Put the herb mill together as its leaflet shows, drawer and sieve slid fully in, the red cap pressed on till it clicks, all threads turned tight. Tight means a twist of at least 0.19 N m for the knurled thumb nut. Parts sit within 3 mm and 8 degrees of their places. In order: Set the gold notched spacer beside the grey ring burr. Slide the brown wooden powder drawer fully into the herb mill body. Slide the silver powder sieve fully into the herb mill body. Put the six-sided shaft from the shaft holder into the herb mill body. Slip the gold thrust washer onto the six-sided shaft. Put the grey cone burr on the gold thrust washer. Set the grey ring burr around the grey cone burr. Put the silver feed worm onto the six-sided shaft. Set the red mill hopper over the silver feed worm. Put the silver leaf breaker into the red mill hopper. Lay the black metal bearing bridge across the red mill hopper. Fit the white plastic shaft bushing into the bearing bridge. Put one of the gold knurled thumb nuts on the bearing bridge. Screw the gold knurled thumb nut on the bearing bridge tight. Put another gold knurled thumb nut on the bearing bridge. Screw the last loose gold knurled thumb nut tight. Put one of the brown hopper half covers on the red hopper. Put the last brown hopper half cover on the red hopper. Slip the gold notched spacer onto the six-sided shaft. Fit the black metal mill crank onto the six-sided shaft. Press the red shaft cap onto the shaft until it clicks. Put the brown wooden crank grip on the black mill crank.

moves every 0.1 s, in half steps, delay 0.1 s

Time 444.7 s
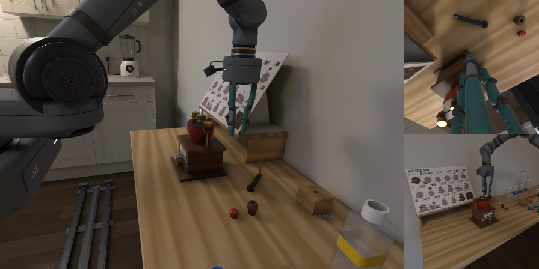C520 R529556405499600500545500411033e488460368

R540590449
R536580456501496498500
R532568460498496499500
R523546473
R513528484501498498500
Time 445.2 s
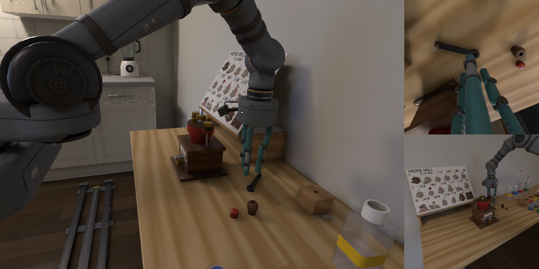C520 R539579392499600500549500413033e500471365

R505512494
hold
hold
R497516501
R496534500498498499500
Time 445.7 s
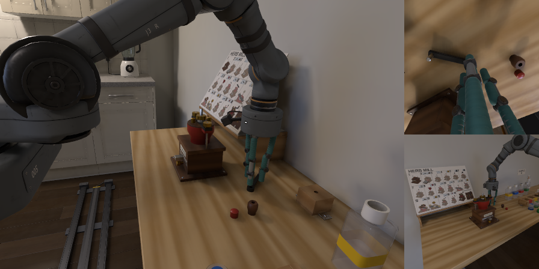C520 R540583390500600500550500413033e502473364

R497536501
R499528502
R500516500
hold
hold
